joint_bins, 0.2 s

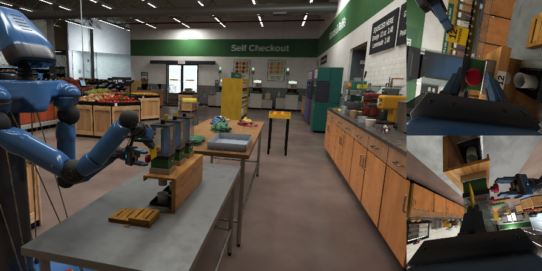R joints -13 54 86 53 -109 -42, 625 84 340, 5 79 -62, -100 5 -3, 2. L joints 16 -11 138 50 -49 52, 526 212 237, 95 -33 1, 1 0 -100, 51. Torso joints 493. Base. Camera 1215 -1154 634, -27 95 -18, 96 27 3

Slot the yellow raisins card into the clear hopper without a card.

128 128 128 128 128 128 0 137 120 134 138 123 121 139 128 128 128 128
